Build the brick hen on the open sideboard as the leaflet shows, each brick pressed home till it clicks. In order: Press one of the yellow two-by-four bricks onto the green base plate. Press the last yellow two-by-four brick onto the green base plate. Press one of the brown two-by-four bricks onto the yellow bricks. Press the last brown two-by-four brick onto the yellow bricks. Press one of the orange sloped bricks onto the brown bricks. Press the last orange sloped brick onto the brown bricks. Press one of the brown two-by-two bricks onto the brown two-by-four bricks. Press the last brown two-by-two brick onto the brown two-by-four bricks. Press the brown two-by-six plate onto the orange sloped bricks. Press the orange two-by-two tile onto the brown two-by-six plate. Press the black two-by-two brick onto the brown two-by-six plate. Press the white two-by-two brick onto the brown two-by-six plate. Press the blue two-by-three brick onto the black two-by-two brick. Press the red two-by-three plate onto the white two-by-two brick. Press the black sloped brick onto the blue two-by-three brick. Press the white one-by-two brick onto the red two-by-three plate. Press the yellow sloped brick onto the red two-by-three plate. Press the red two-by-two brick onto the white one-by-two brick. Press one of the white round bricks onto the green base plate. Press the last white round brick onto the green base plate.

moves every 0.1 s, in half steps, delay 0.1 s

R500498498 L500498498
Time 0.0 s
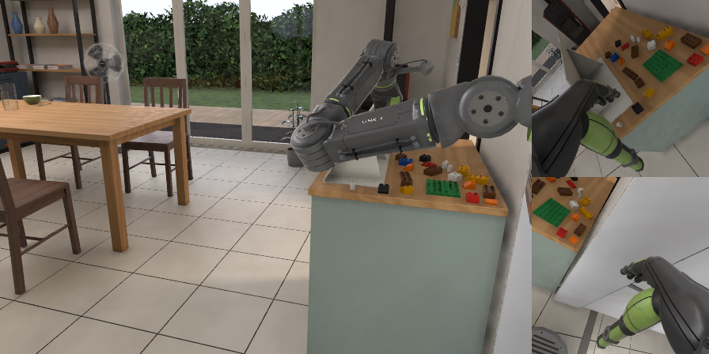C518 R667545462500600500545500589096t515488623i521606624m504606625r487607622l472604602e732485433 L582560532500600499454499411096t515512623i521394624m504394625r487393622l472396602e527552466

B500502500
B500507501
R500498498 L500498498 B501513501
B501520502
B502526502
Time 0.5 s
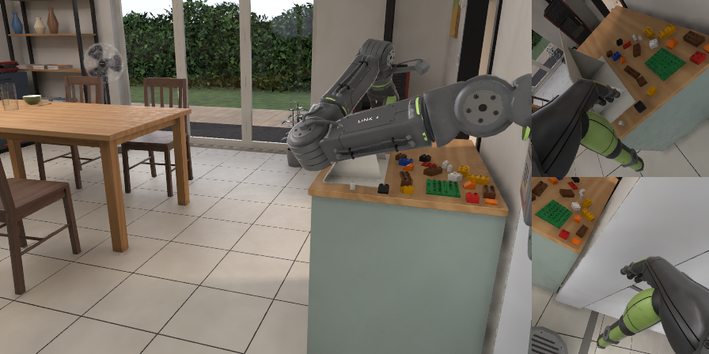C518 R664545464500600500545500590096t515488623i521606624m504606625r487607622l472604602e729485434 L579560534499600499455499411096t515512623i521394624m504394625r487393622l472396602e524553467

B502533503
B502538503
B502543504
B503547504
B503551504
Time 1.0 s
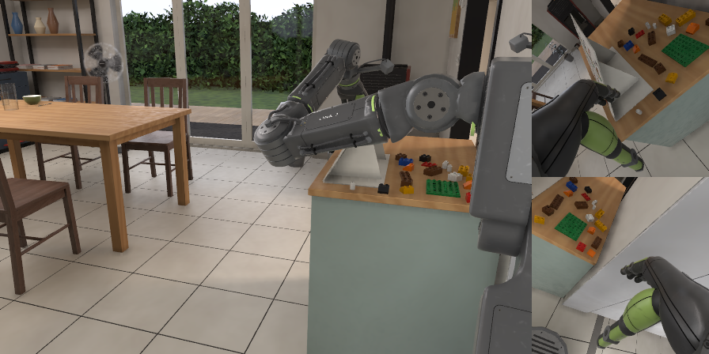C518 R645545475500600500543500590096t515488623i521606624m504606625r487607622l472604602e712485445 L559560543500600499456499410096t515512623i521394624m504394625r487393622l472396602e508553475

B503554505
B503556505
B504558505
B504559505
B503559505
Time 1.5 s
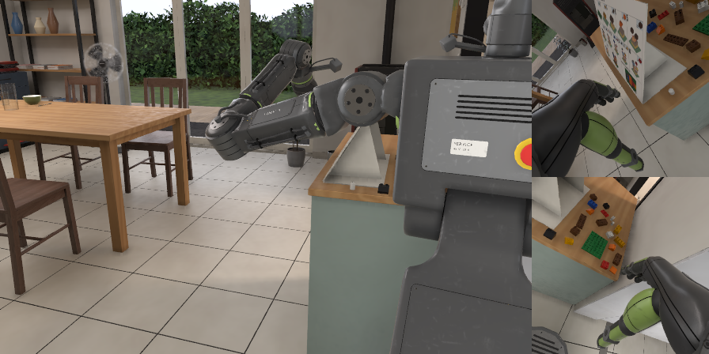C518 R617545490500600500542500591096t515488623i521606624m504606625r487607622l472604602e686485461 L530561557500600499457499410096t515512623i521394624m504394625r487393622l472396602e480553488

B503558505
B503557505
B503555505
B503552505
B503548504
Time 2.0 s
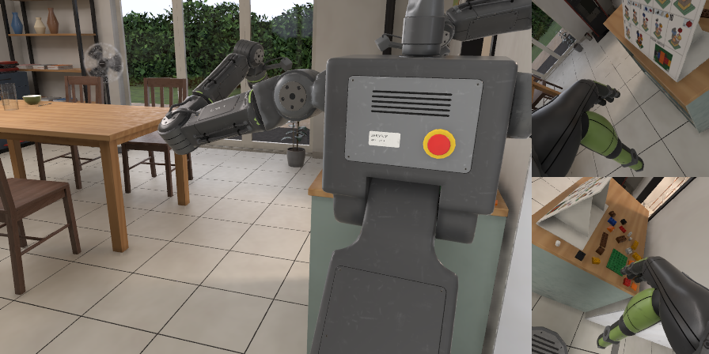C518 R588545506500600500540500592096t515488623i521606624m504606625r487607622l472604602e657485478 L500561571500600499459499409096t515512623i521394624m504394625r487393622l472396602e451552501

B503544504
B502539504
B502534503
B502529502
B501523502
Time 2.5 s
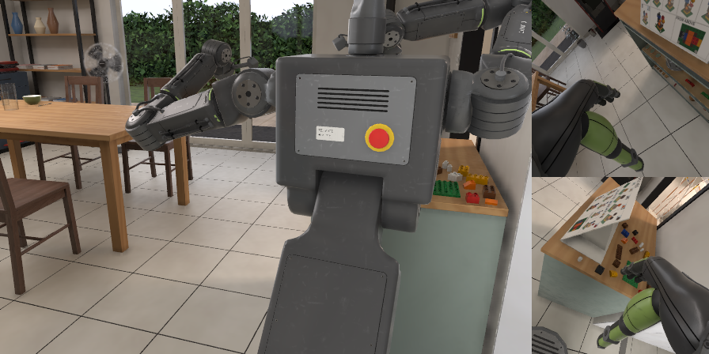C518 R568545516500600500539500592096t515488623i521606624m504606625r487607622l472604602e636485490 L479561580500600499460499408096t515512623i521394624m504394625r487393622l472396602e430552510

B501516502
B501509501
B501504500
B506506501
B515515504
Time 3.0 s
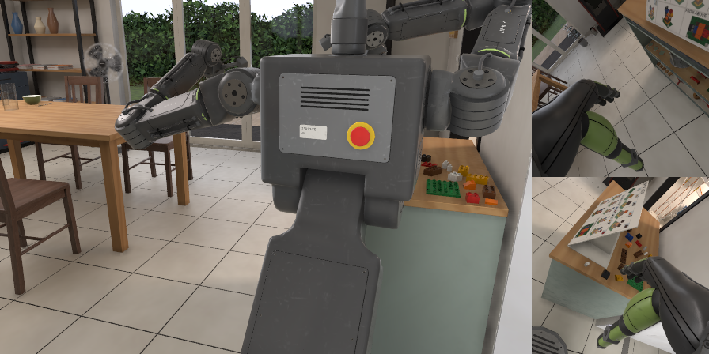C518 R562545519500600500538500592096t515488623i521606624m504606625r487607622l472604602e629485494 L473560583500600499461499408096t515512623i521394624m504394625r487393622l472396602e422552513

B524525507
B531533509
B537539510
B542543511
B543545511
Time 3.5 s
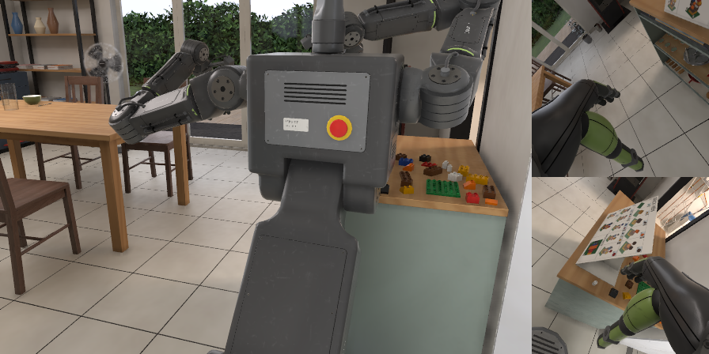C518 R550545541500600500536500593096t515488623i521606624m504606625r487607622l472604602e620485514 L459561602500600499464499407096t515512623i521394624m504394625r487393622l472396602e413552528

B542545511
B540542511
B536538510
B530531508
B523524506
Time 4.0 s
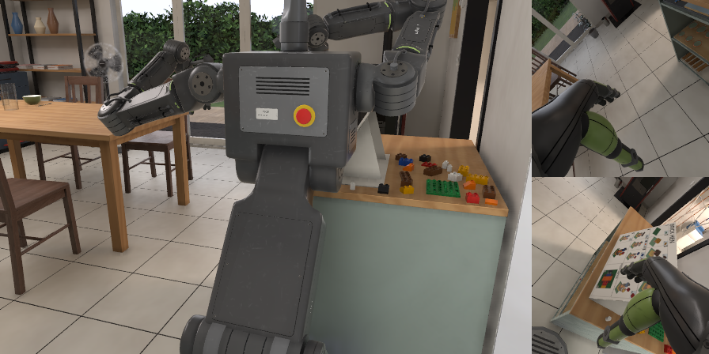C518 R534546571500600500532500595096t515488623i521606624m504606625r487607622l472604602e604485547 L441561628500600499467499406096t515512623i521394624m504394625r487393622l472396602e397552552

B514514504
hold
hold
hold
hold
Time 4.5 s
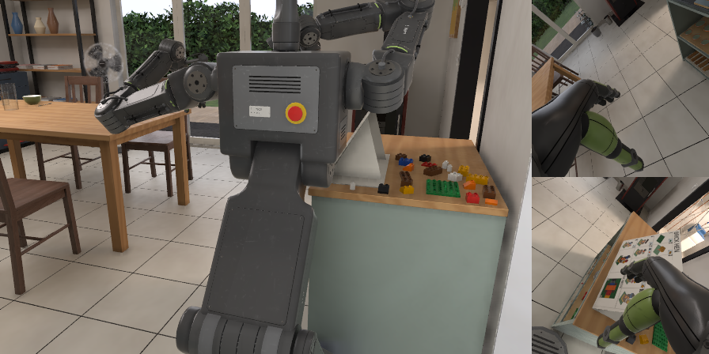C518 R531545576500600500531500595096t515488623i521606624m504606625r487607622l472604602e599485557 L437560632500600500468499405096t515512623i521394624m504394625r487393622l472396602e392553559

hold
hold
hold
hold
hold
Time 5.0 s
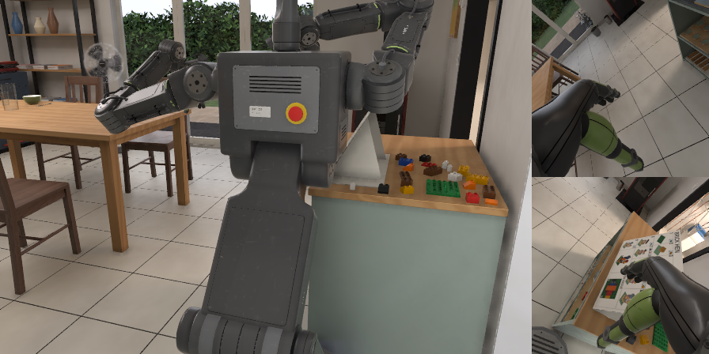C518 R530546577500600500531500595096t515488623i521606624m504606625r487607622l472604602e599485557 L436561633500600499468499405096t515512623i521394624m504394625r487393622l472396602e392552559

hold
E497500
E482500
E454500
E421500
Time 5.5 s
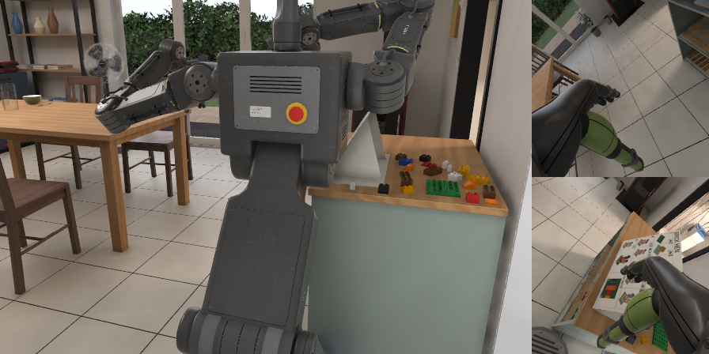C518 R530545577500600500531500595096t515488623i521606624m504606625r487607622l472604602e599485557 L436561633500600499468499405096t515512623i521394624m504394625r487393622l472396602e392552559

E390500
E367500
E356500
E358500
E373501
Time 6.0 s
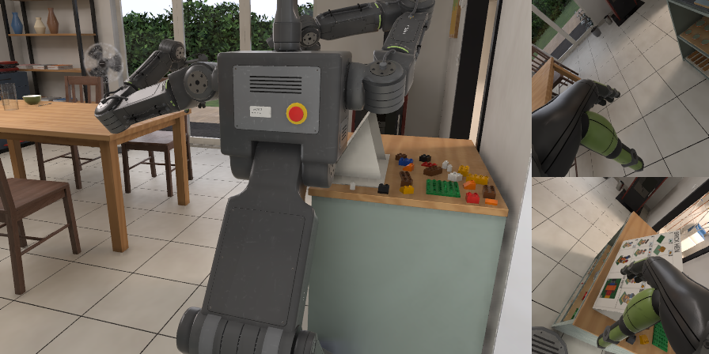C518 R530545577500600500531500595096t515488623i521606624m504606625r487607622l472604602e599485557 L437561633500600499468499405096t515512623i521394624m504394625r487393622l472396602e392552559

E398501
E433500
hold
hold
hold
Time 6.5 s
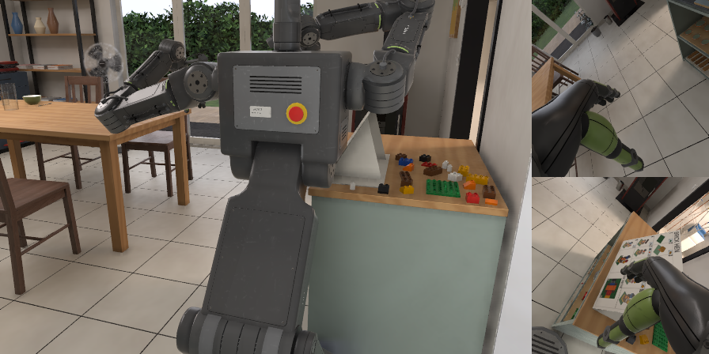C518 R530545577500600500531500595096t515488623i521606624m504606625r487607622l472604602e599485557 L437560633500600499468499405096t515512623i521394624m504394625r487393622l472396602e392552559

hold
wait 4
Ri501500500r500489501l500498501
Ri502500500m501500500r500458494l502476507
Rm502500500r502436467l506446496
Ri502500500m502500500r503447447l507438468
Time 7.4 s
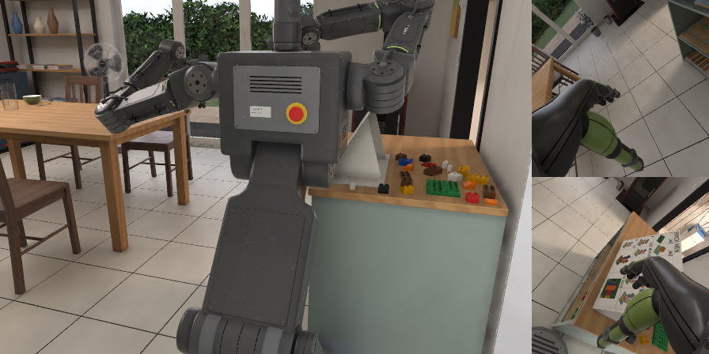C518 R530545577500600500531500595096t515488623i522605624m504606625r487580621l473591608e599485557 L437561633500600499468499405096t515512623i521394624m504394625r487393622l472396602e392552559

Rr502475452l504460454
hold
Rl501500485
Rt500501500i500499500m500499500r500500498l501500494
R520494499t500512501i500485501m500488500l501500496
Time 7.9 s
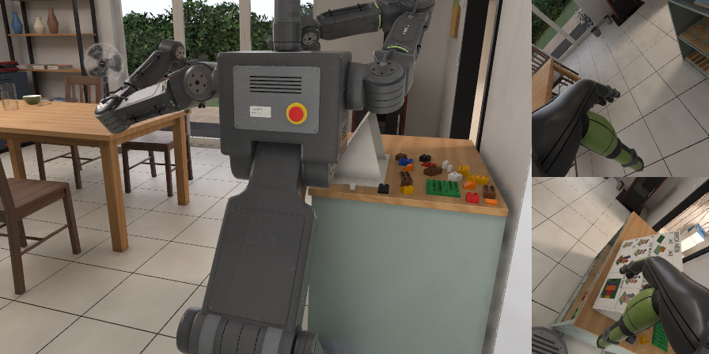C518 R530545577500600500531500595096t515488623i524605624m506606625r490540567l478539563e599485557 L437561633500600499468499405096t515512623i521394624m504394625r487393622l472396602e392552559

R545488500500502500500
R572482500500504500500t500514501i500487500m500488500
R591478500500504500500t500512500i500489500m500488500
R601476501500504500500t500513500i500488500m500488500
R603476501500504500500t500511500i500495500m500488500
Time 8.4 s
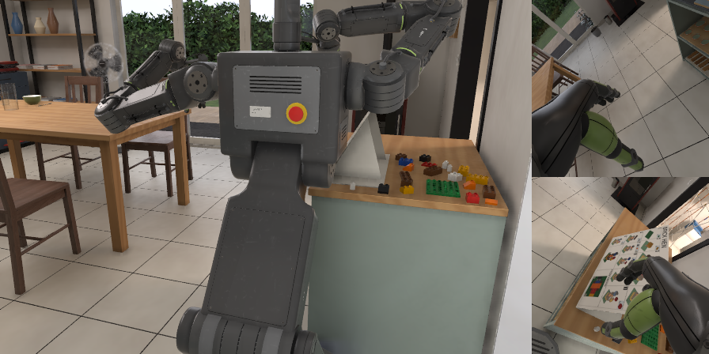C518 R547541578500600500533500594067t515506624i524586625m506589625r490540567l479539560e613488549 L437560633500600499468499405096t515512623i521394624m504394625r487393622l472396602e392552559

R602476502500504500500t500505500i500495500m500495500
R601478504500506500500t500503500i500498500m500495500
R602482502t500503500i500496500m500498500r500500499e559538416
R603486501500504500500t501514498i499492499m500493498r500500497l500500498e550538413
R605492502500506500500t500505500i500497500m500497500r500500499l500500499e543542418
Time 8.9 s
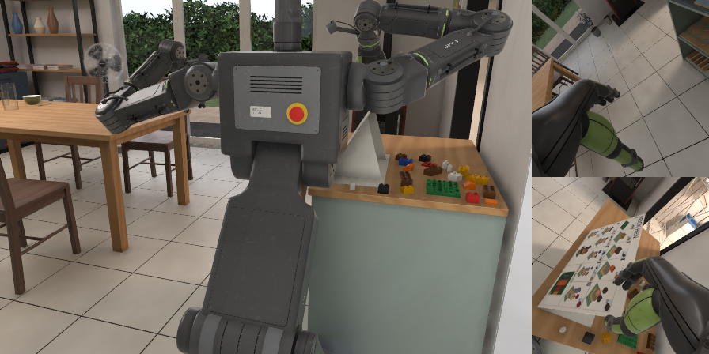C518 R575536579499600500537500593049t515515624i524578625m506579625r490540566l479539560e635499526 L436561633500600499468499405096t515512623i521394624m504394625r487393622l472396602e392553559

R605496502t500498500i500502500m500501500l500500501e534544423
R605500502501504499500r500500501l500500501e525542426
R606500504501506499500
R604498504
R604500504500504500500
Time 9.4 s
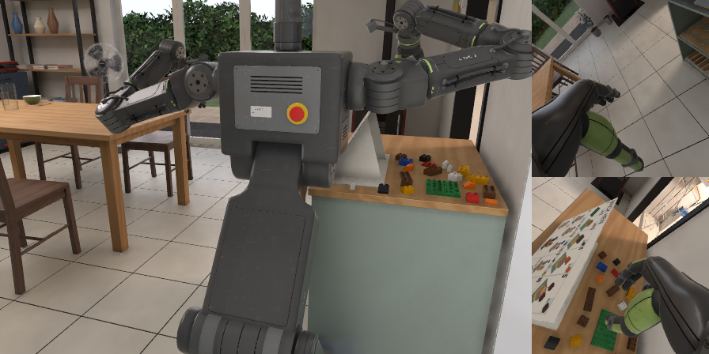C518 R604535580500600500542500591049t515515624i524579625m506579625r490540566l478539559e643510505 L437560633500600499468499405096t515512623i521394624m504394625r487393622l472396602e392553559

R604504504500506500500
R601514504500506500500
R594532503501504499500
R584554502501504499500
R574570501501506499500
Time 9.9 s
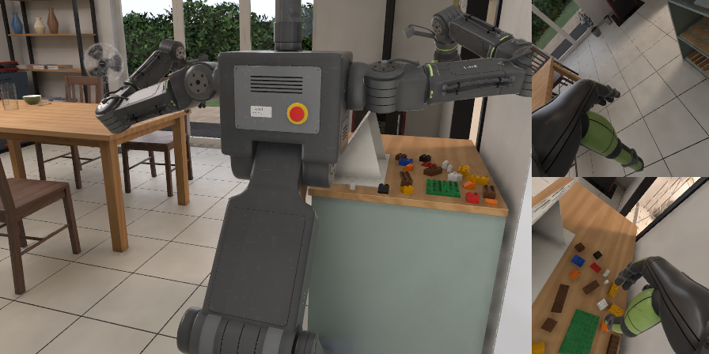C518 R631541582499600500545500589049t515515624i524579625m506579625r490540566l478539559e645518493 L437560633500600499468499405096t515512623i521394624m504394625r487393622l472396602e392553559

R565578502501506499500
R560582502501506499500
R560584502
R560582502500504500500
R561582501500506500500
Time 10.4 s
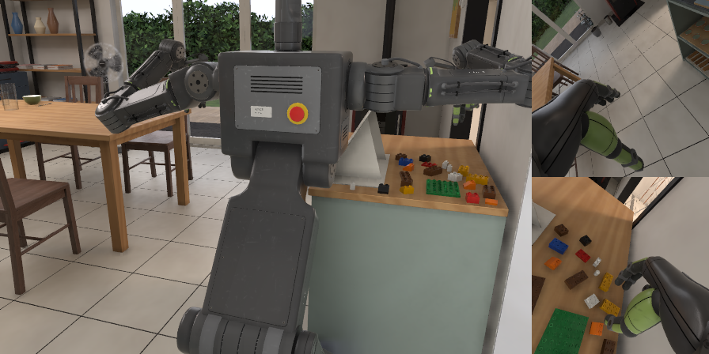C518 R649563583500600500549500587049t515515624i524579625m506579625r490540566l478539559e645525486 L437560633500600499468499405096t515512623i521394624m504394625r487393622l472396602e392553559

R561582501501506499500
R558582501501506499500
R557580502
R554576502500504500500
R545568500501504499500e504504520
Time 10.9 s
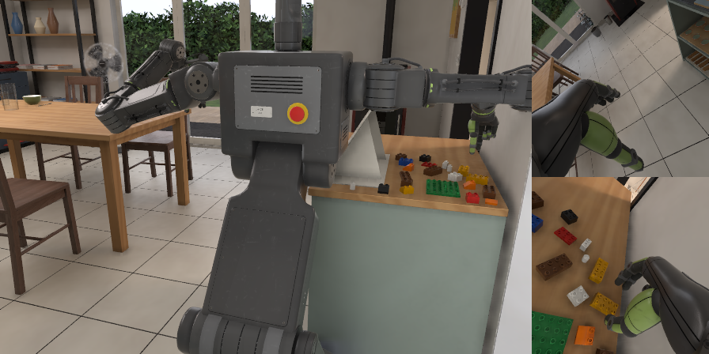C518 R665586584500600500553501585049t515515624i524579625m506579625r490540566l478539559e645528486 L437560633500600499468499405096t515512623i521394624m504394625r487393622l472396602e392553559

R530556500501504499500e502502515
R517536499e503502511
hold
R500498500
hold
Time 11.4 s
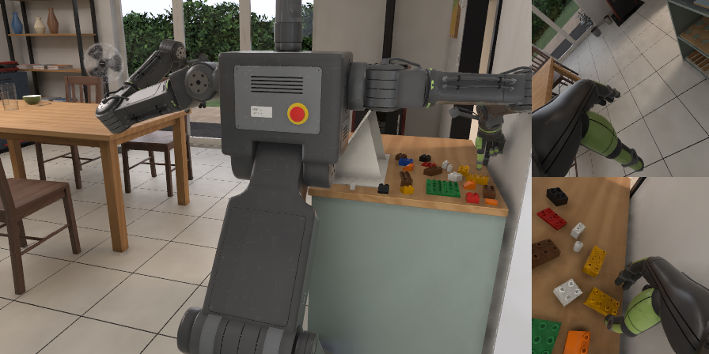C518 R671597584500600500555500583049t515515624i524579625m506579625r490540566l478539559e645529490 L437560633500600499468499405096t515512623i521394624m504394625r487393622l472396602e392553559

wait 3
R499496499
hold
hold
R500500500
R497522503
R496546504
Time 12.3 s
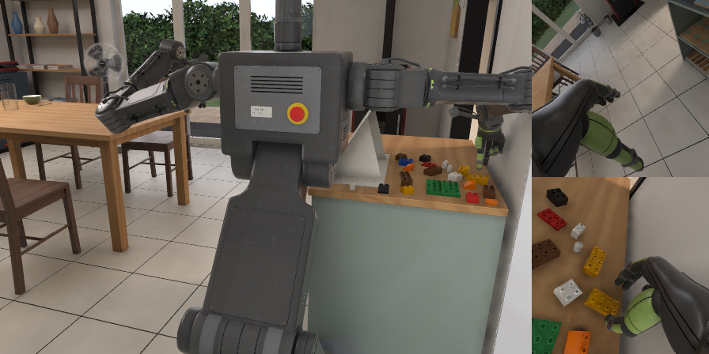C518 R671597584500600500555500583049t515515624i524579625m506579625r490540566l478539559e645529490 L437560633500600499468499405096t515512623i521394624m504394625r487393622l472396602e392553559

R497550503
R500540500
R500520497
hold
R499498499
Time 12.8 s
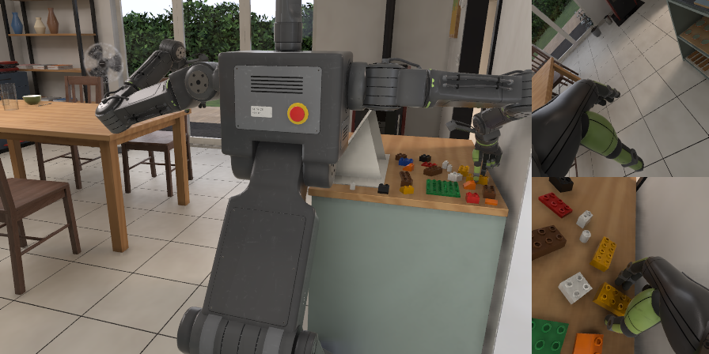C518 R671608585500600500555500584049t515515624i524579625m506579625r490540566l478539559e646531494 L437560633500600499468499405096t515512623i521394624m504394625r487393622l472396602e392553559

hold
Rt500507500i500494500m500494500
Rt500513500i500488500m500488500
Ri500488500m500488500
Rt500511500i500488500m500488500
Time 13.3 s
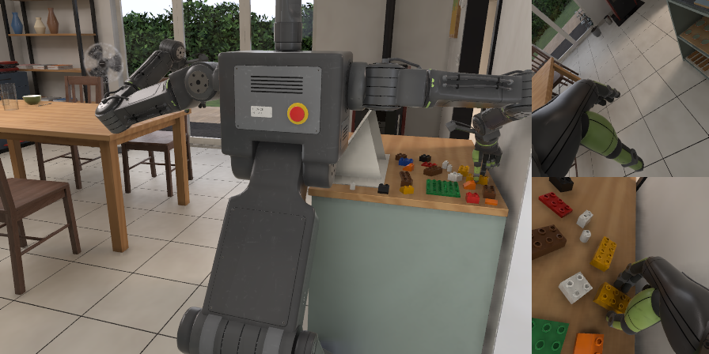C518 R671608585500600500555500583033t515523624i524571625m506571625r490540566l478539559e645531494 L437560633500600499468499405096t515512623i521394624m504394625r487393622l472396602e392553559

Rt500501500i500496500m500494500
Rt501508498i499497499m500497499r500501499l501500499
Rt502518494i499494497m500495496r500500497l501500497
Rt503526491i498491496m500492495
Rt502523493i499489497m500490496r500500497
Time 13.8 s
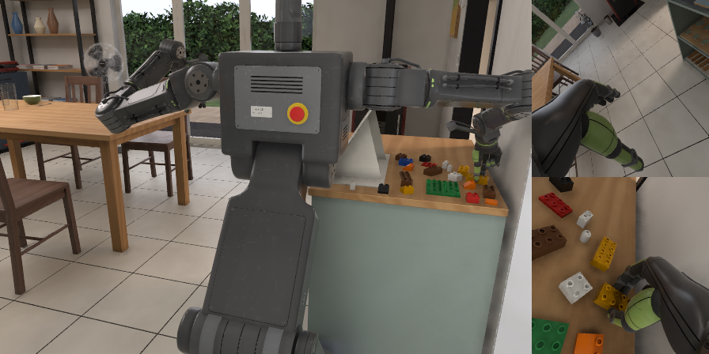C518 R671608585500600500555500583027t515526624i524568625m506568625r490540564l479539558e645531494 L437560633500600499468499405096t515512623i521394624m504394625r487393622l472396602e392553559

Rt502523493i498487497m500488496r500500497l501501497
Rt501522493i499486497
Rm499488496r500500497
Rr500501497l500500498
R499494499
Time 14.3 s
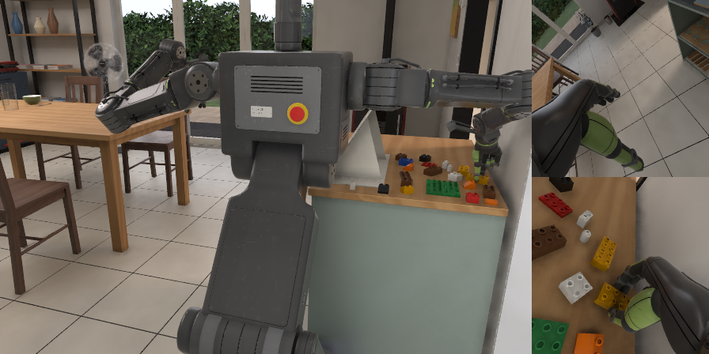C518 R671608585500600500555500583026t515527624i524567625m507568625r490540560l479540554e645531494 L437560633500600499468499405096t515512623i521394624m504394625r487393622l472396602e392553559

R497472497500504500500t502523493r500501498l500500498
R493452496500510500500
R483450493500522500500
R472460489500532500500t503523493r500501499l500501499
R467468486500536500500
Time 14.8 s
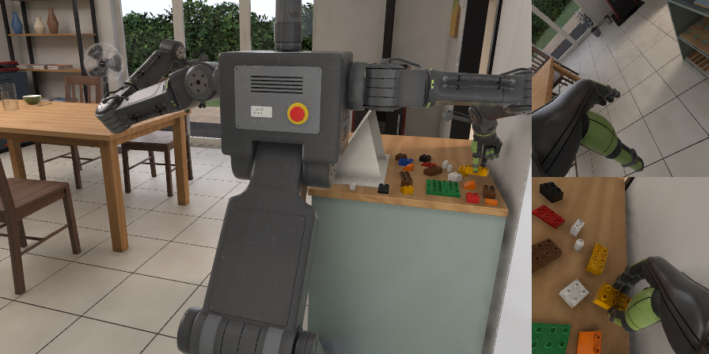C518 R668599584500600500565500576026t515526624i524567625m506568625r490541558l479540552e645530491 L437560633500600499468499405096t515512623i521394624m504394625r487393622l472396602e392553559

R465472485500538500500
R464478484499538499500r499501499l500501499
R459482483499538499500
R456486483500538500500
R456490483499538501500
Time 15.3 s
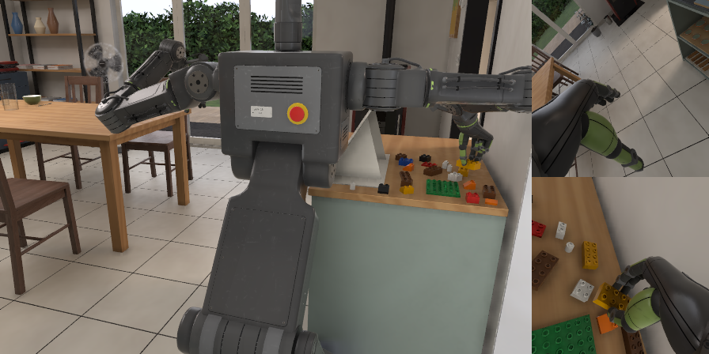C518 R658593579501600501587499549026t515526624i524567625m506568625r490542556l478542551e645529491 L437560633500600499468499405096t515512623i521394624m504394625r487393622l472396602e392553559

R458496481499538501500e503496527
R458500481499536501500e502494531
R456500483500536500500
R456502483500538500500
R458508481497538500500
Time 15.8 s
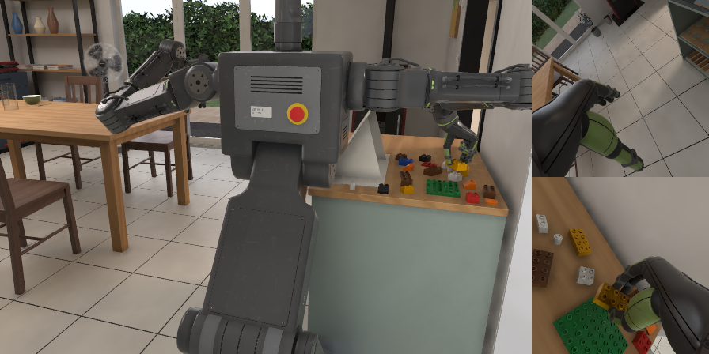C518 R646592574500600501599500515026t515526624i524567625m506568625r490542556l478542551e646528498 L437560633500600499468499405096t515512623i521394624m504394625r487393622l472396602e392553559

R458510481497538500500
R459512483500538500500
R461514484500538500500
R468522485500536500500
R475526489500534500500
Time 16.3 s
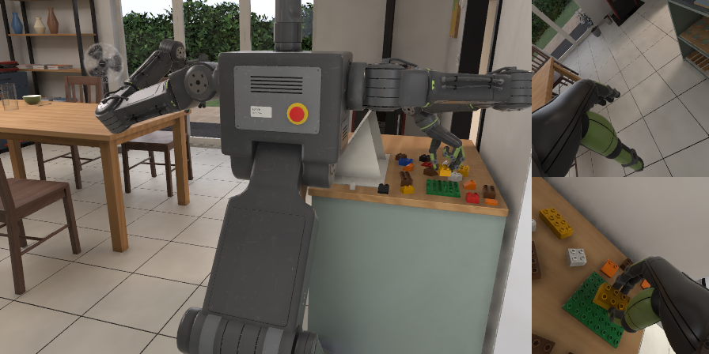C518 R635596570500600500598500480026t515526624i524567625m506568625r490542556l478542551e645531508 L437560633500600499468499405096t515512623i521394624m504394625r487393622l472396602e392553559

R485516492500522500500
hold
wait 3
R501500499
hold
R503500497
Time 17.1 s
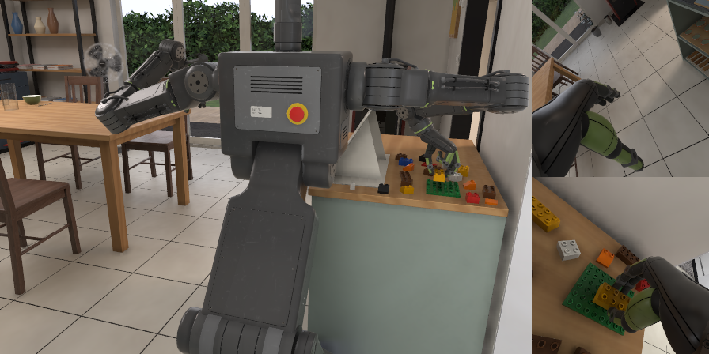C518 R633599569500600500594500467026t515526624i524567625m506568625r490542556l478542551e644533513 L437560633500600499468499405096t515512623i521394624m504394625r487393622l472396602e392553559

hold
hold
hold
R499510501
R499520504
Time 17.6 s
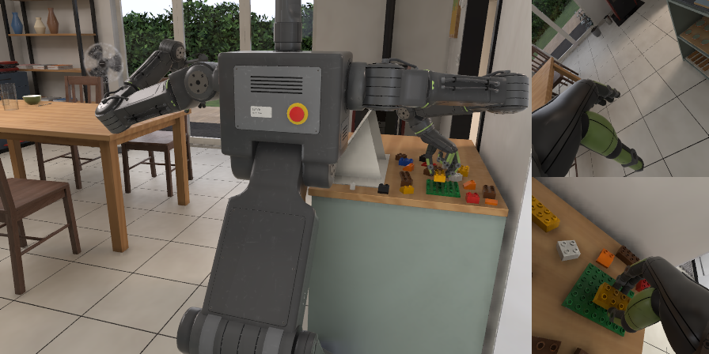C518 R633600569500600500594500467026t515526624i524567625m506568625r490542556l478542551e644533512 L437560633500600499468499405096t515512623i521394624m504394625r487393622l472396602e392553559

R499522504501502499500
R499518501e499502507
Re500498503
R500500497
hold
